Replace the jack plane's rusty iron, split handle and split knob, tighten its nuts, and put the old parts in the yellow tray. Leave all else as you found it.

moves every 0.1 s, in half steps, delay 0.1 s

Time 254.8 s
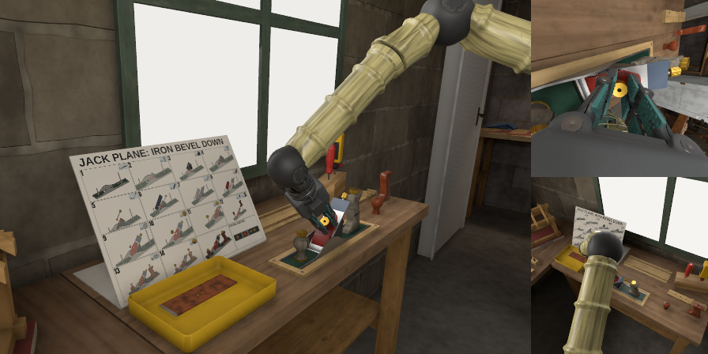C514 R540582477544571554584445503018e600461474

R500500498550576558500e493484455
R500500498551578560500
R500500500551580560500
R500500500551578560500e492486445
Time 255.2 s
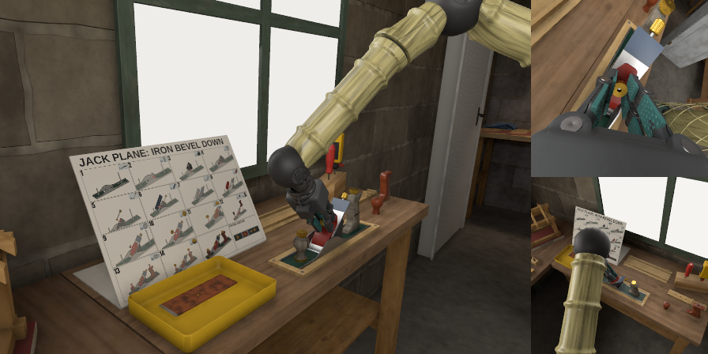C514 R540582477544571554584488447018e599458466

R498500500552578558500
R498500500551580560500
R500500500553580560500e493492435
R500500500551578560500
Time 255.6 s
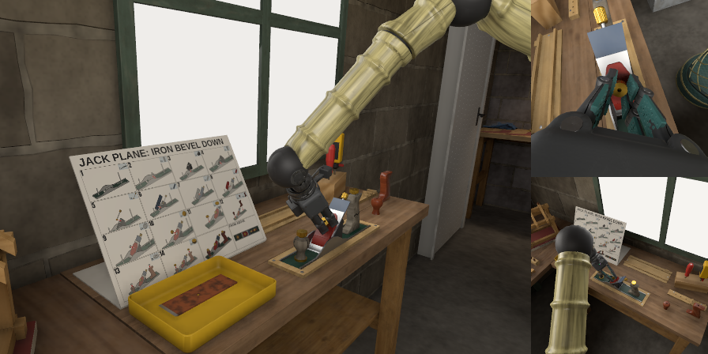C514 R540582477544571554533543416018e598455454

R500500500548572554500e496498452
R500500500544566550500
R500500500542564549500e496500450
R500500500546570554500
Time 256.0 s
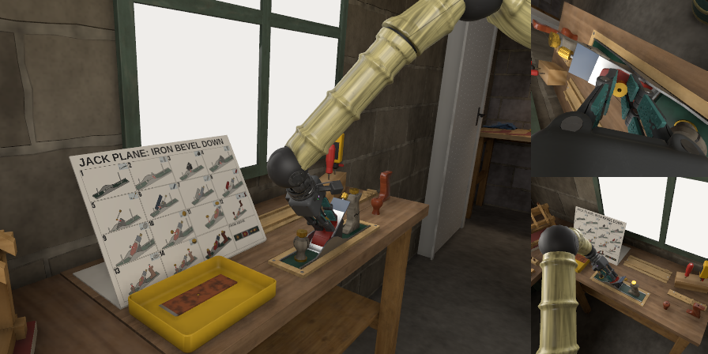C514 R540582477545571554458570442018e597454439

R500500500550576558500
R500500500551578560500e498512428
R500500500553580560500
R500500500554580558500
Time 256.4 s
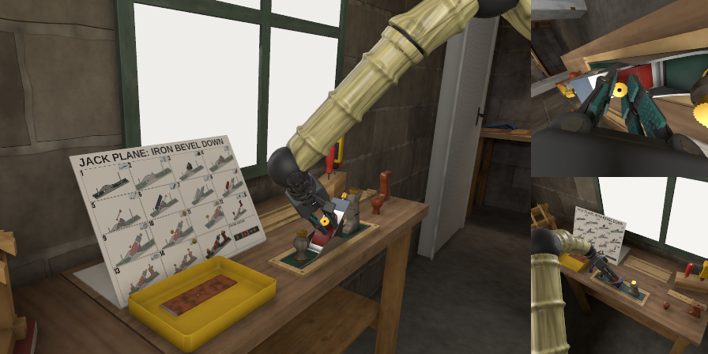C514 R540582477544571554414550504018e597456424

R500500500550576556500
R500500500546568552500e498520448
R500500500542562547500e499506484
R500498500530544532500e500498504
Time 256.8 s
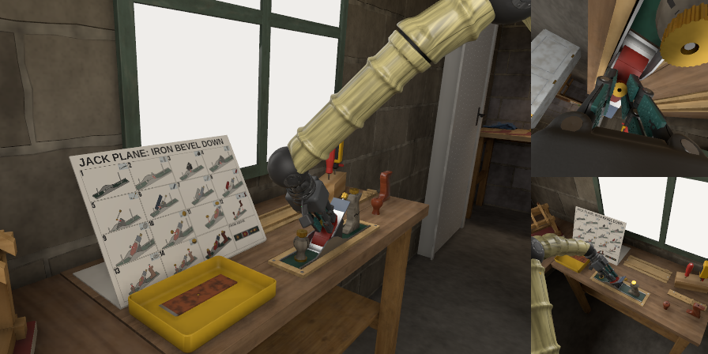C514 R540582477544571555421502562018e597459414

hold
hold
hold
hold
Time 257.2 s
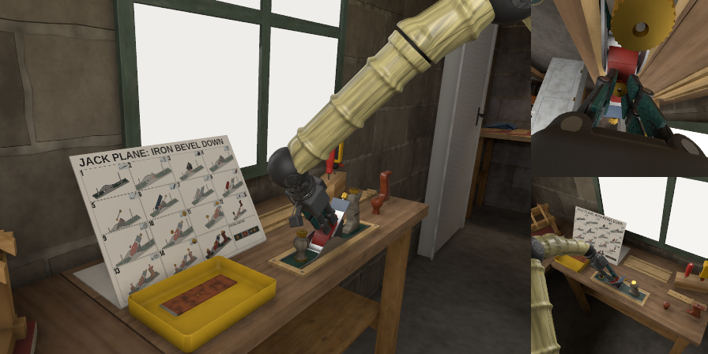C514 R540582477544571555431488571018e597459414

hold
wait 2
R500498500500500500511
hold
hold
